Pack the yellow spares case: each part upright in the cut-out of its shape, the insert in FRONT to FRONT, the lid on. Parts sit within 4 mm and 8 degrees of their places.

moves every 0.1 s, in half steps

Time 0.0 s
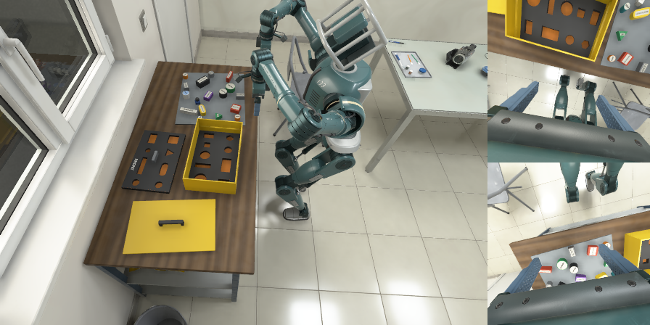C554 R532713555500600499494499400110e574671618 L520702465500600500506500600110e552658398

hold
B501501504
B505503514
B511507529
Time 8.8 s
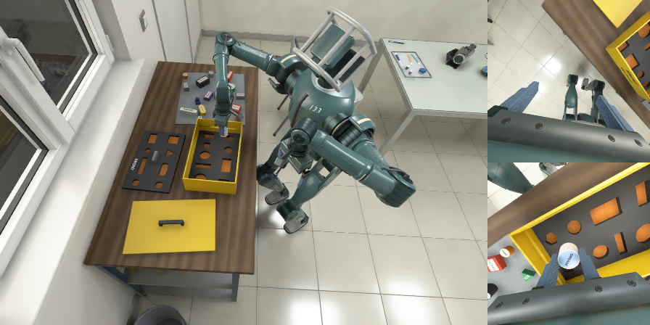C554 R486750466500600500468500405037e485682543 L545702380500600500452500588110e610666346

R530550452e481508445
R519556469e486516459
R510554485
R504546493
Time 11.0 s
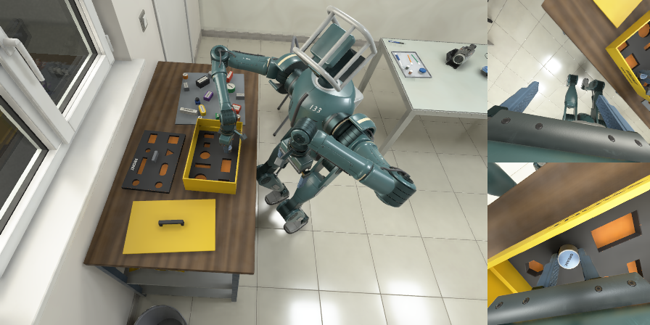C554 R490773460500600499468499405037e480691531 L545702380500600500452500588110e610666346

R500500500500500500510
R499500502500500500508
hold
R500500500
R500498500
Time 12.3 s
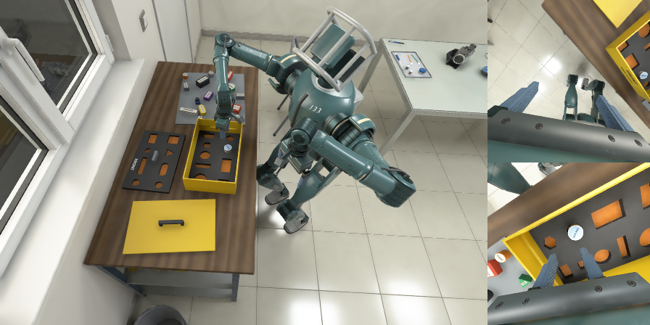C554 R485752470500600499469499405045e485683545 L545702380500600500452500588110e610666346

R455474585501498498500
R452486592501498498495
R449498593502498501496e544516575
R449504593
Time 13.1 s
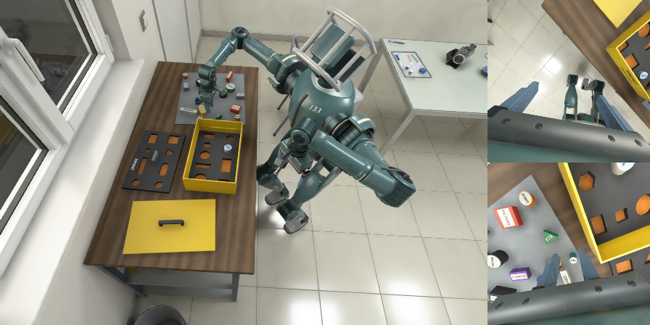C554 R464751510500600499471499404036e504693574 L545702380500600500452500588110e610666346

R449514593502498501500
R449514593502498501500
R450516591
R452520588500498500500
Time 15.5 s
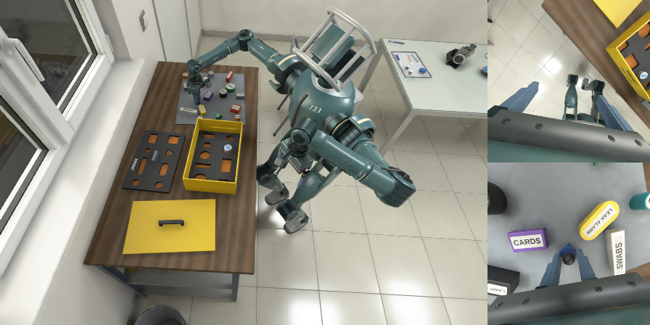C554 R444773548499600500474500403030e510698580 L545702380500600500452500588110e610666346

hold
R500500500500500500494
hold
hold
hold
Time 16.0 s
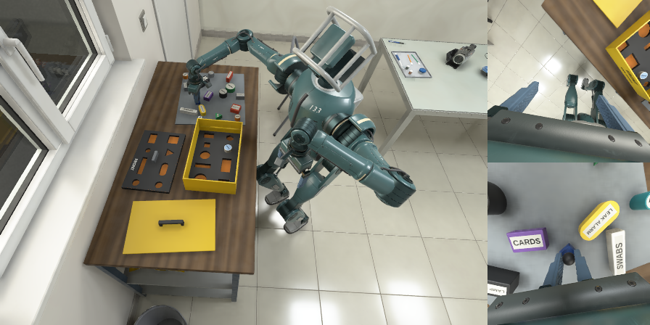C554 R444773548499600500474500403022e510698580 L545702380500600500452500588110e610666346

R501480498500500500494
R502460496
R503450486500502500500
R508448472500504500500
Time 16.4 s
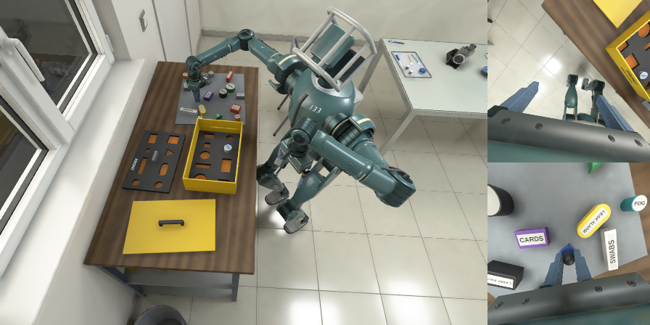C554 R445766546499600500473500404021e511698581 L545702380500600500452500588110e610666346

R513446446500506500500
R519446424500510500500e481480485 Le500498500
R523452408501512498500
R524458399500514500500
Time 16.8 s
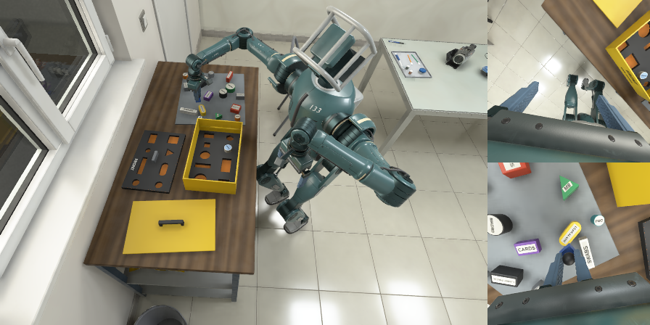C554 R448754531499600501467500406021e508694578 L545702381500600500452500588110e610666346

R527468397500514500500
R526472394498514499500
R526474394498514499500
R527478392498514499500e456468443
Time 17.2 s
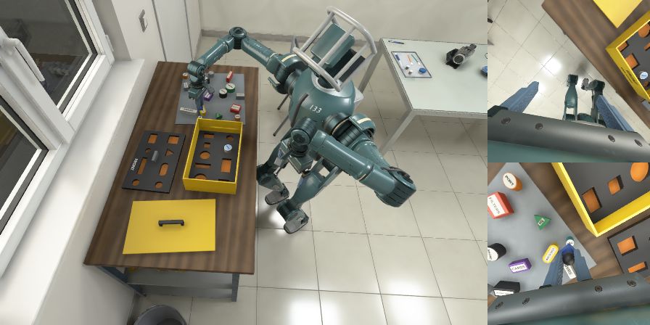C554 R454748508499600501457500410021e499690569 L545702380500600500452500588110e610666346

R526484390500514500500
R525492391500514500500
R525504396498514499500
R523514404497512501500
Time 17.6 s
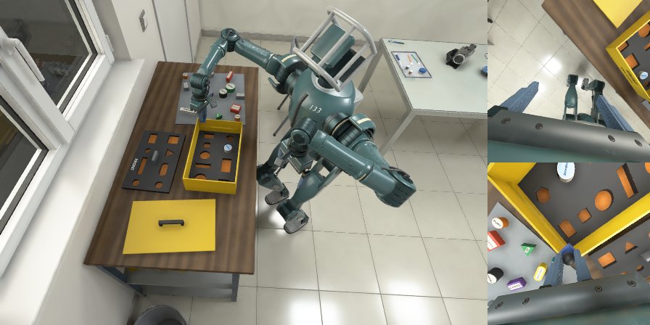C554 R459747484500600500448500414021e489684554 L545702380500600500452500588110e610666346

R519528422499510502500
R515540438500508500500e479498446
R510552455498506499500
R507560470498504499500
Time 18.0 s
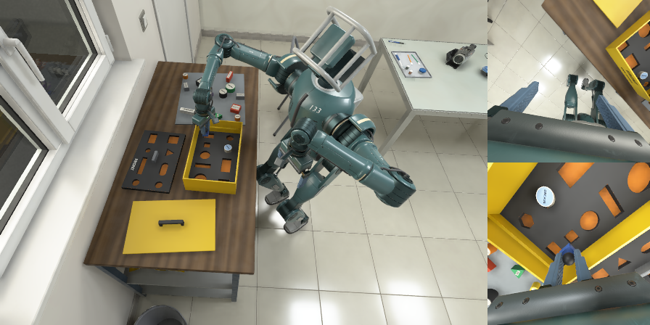C554 R462755470499600500443500418021e484684541 L545702380500600500452500588110e610666346

R503560481
R502552492499502502500
R501538498
R500522500500500500500
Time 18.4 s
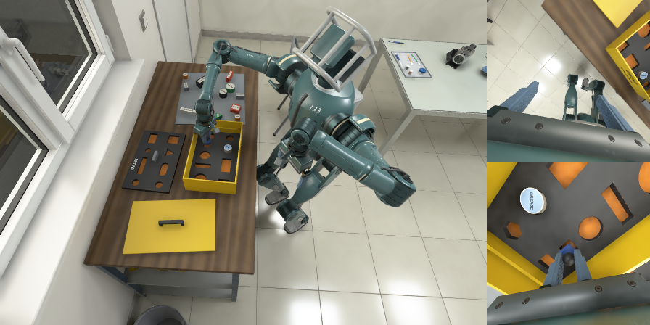C554 R463766468499600500442499419021e482689538 L545702380500600500452500588110e610666346

R498510499
hold
hold
hold
R500502500
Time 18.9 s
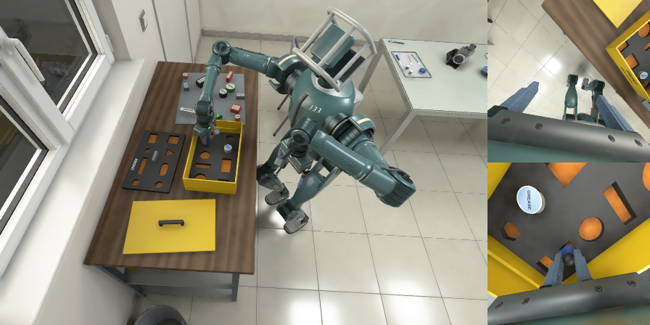C554 R463768468499600500442500419021e482689538 L545702380500600500452500588110e610666346

R500506500
R500510500
R500512500
R500516500
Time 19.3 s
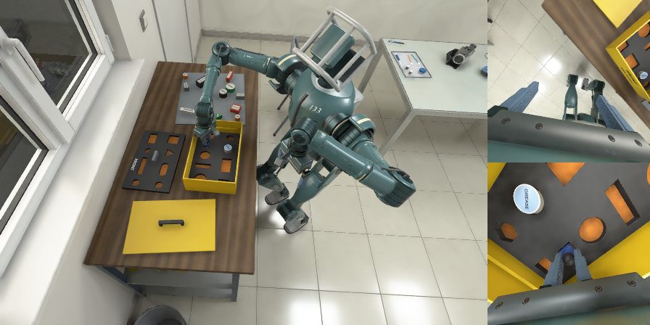C554 R463770468499600500442500419021e481690537 L545702380500600500452500588110e610666346

R500518500
R500516500
R500512500
hold
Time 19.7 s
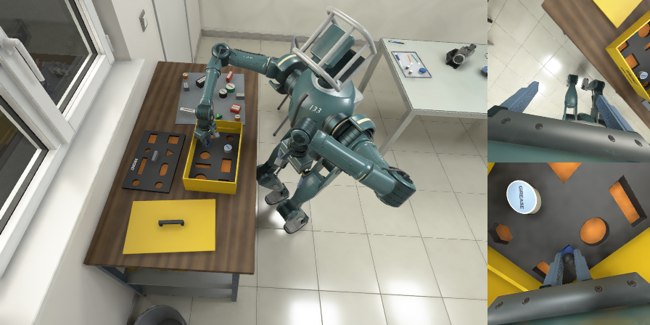C554 R463773468499600500442500419021e481692537 L545702380500600500452500588110e610666346

hold
hold
R500500500500500500510
R500500500500500500508
hold
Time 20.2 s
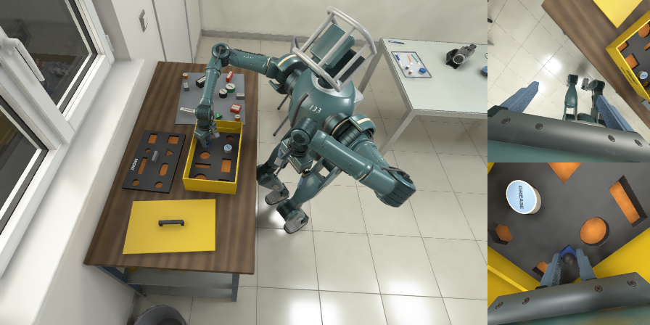C554 R463773468499600500442499419029e481692537 L545702380500600500452500588110e610666346

hold
R500490500
R500472500
R501448503
R503428508e510462516
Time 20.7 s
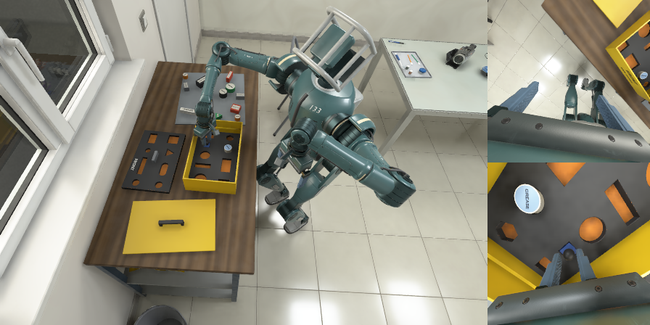C554 R463767468499600500442500419029e482690538 L545702380500600500452500588110e610666346

R503420515500504500500e512464524
R506424528500508500500e515474535
R507438542500510500500e521480547
R509454557500512500500
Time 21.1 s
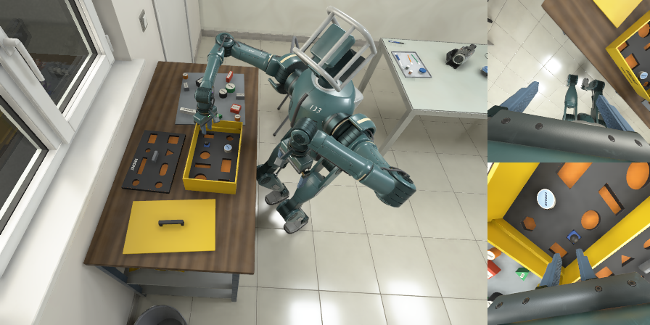C554 R464751473499600500438499421029e485683546 L545702380500600500452500588110e610666346

R514472573501516498500
R517488592501520498500
R518502604500522500533
R517510609500524500500
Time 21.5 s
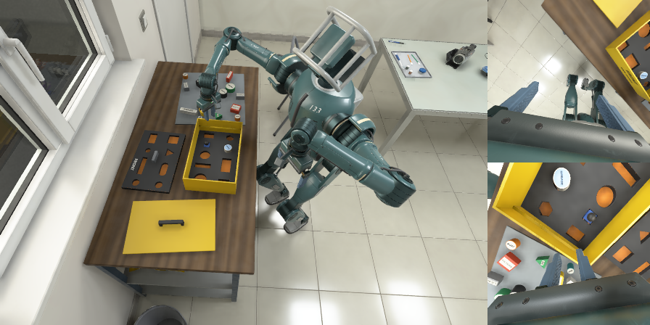C554 R467748492499600499428499431033e495686563 L545702380500600500452500588110e610666346

R519514610501526498500
R517514609501526498500
R519516610500524500500
R519516610502524501500
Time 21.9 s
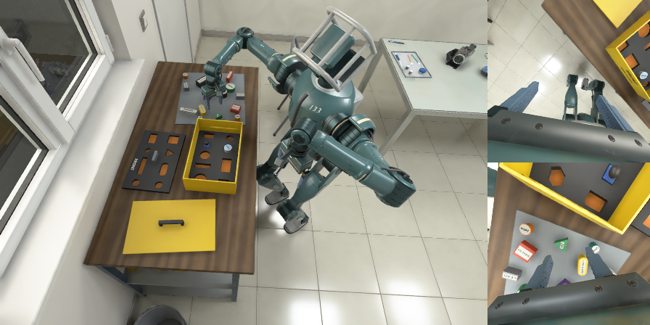C554 R472751516499600499416499446062e512697581 L545702380500600500452500588110e610666346

R517514609503524499500
R517516609501524498500e591552541
R519518610500524500500e595552534
R517520609500524500500e591546525
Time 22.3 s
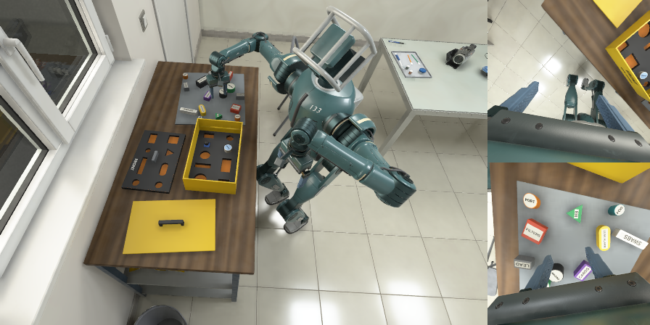C554 R476754540499600499408499462062e532708590 L545702380500600500452500588110e610666346

R517522601503524499500e578534516
R514524589503520499500e562526508
R511526574500516500500e552520505
R510530555500512500500e538514502
